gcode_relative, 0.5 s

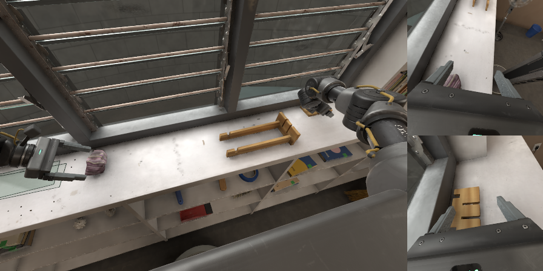R 583 -767 34, 12 -80 -59, -99 -14 0, 95. L 489 273 138, 0 -76 -65, -100 0 0, 95. Base. Camera 124 -20 613, 61 -17 -78, -27 -96 0

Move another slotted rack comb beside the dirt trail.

T1 G91 G1 X0.0 Y-0.3 Z-9.4
